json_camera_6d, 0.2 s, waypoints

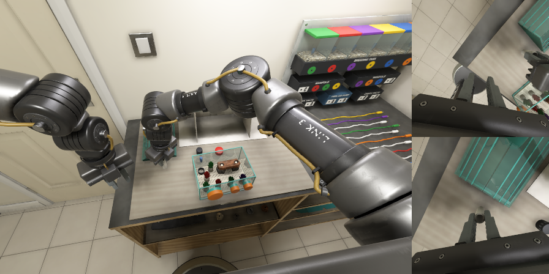R -168 94 688, -14 57 81, 58 -61 54, 18. L -251 130 511, 0 66 75, 79 -46 40, 26. Base. Head -9 49. Camera 1464, 0 -66 -75
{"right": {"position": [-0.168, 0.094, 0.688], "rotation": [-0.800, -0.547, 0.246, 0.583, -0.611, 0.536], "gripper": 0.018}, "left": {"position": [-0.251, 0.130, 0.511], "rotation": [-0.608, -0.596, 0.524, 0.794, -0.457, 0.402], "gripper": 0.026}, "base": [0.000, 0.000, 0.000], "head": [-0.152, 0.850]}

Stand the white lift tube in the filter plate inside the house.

{"right": {"position": [-0.130, 0.056, 0.636], "rotation": [-0.802, -0.546, 0.244, 0.580, -0.612, 0.537], "gripper": 0.000}, "left": {"position": [-0.250, 0.130, 0.511], "rotation": [-0.614, -0.592, 0.522, 0.790, -0.459, 0.407], "gripper": 0.026}, "base": [0.000, 0.000, -0.001], "head": [-0.153, 0.850]}
